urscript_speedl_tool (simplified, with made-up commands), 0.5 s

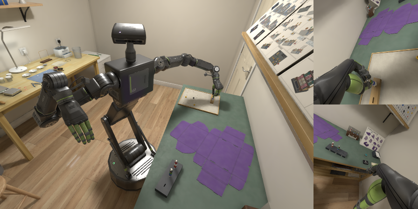R -276 493 450, 0 100 0, 72 0 -69, 96, tips 15 -12 123, 21 106 124, 4 106 125, -13 107 122, -28 104 102. L 574 736 1174, 1 100 0, -32 0 95, 6, tips 15 -34 125, 25 -55 125, 6 -56 125, -10 -43 57, -22 -41 53. Base. Camera 835, 4 60 80, 100 -6 0

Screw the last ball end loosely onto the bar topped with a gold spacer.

right: speedl(in_tool([0.000, 0.001, 0.000, 0.00, 0.00, 0.00]), a=5)
right: rq_move(0)
right: set_thumb([0.000, 0.000, 0.000])
right: set_index([0.000, 0.000, 0.000])
right: set_middle([0.000, 0.000, 0.000])
right: set_ring([0.000, 0.000, 0.000])
right: set_little([0.000, 0.000, 0.000])
left: speedl(in_tool([-0.001, 0.000, 0.000, 0.00, 0.01, 0.13]), a=5)
left: rq_move(255)
left: set_thumb([0.000, 0.000, 0.000])
left: set_index([0.000, 0.000, 0.000])
left: set_middle([0.000, 0.000, 0.000])
left: set_ring([0.000, 0.000, 0.000])
left: set_little([0.000, 0.000, 0.000])
set_base([0.000, 0.000, 0.000])
